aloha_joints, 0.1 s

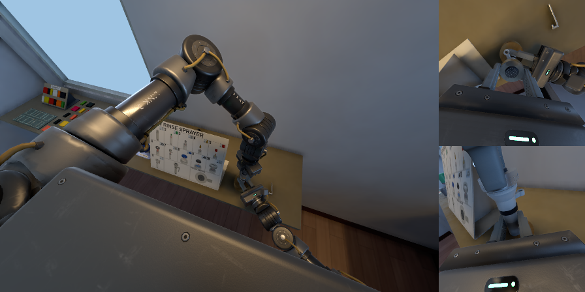R joints 6 21 -63 93 15 -1 -162, 432 17 918, 69 71 -16, 71 -70 0, 24. L joints 96 -5 -126 101 -52 -1 -29, 428 14 1000, 0 0 -100, -69 -73 0, 47. Torso joints 919. Camera 118 24 1606, 55 20 -81, 34 -94 0
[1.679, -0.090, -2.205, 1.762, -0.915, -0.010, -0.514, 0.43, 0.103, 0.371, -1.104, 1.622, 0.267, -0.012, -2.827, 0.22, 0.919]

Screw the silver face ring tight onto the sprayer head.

[1.680, -0.092, -2.204, 1.763, -0.917, -0.009, -0.162, 0.37, 0.101, 0.371, -1.103, 1.625, 0.269, -0.013, -2.827, 0.00, 0.919]
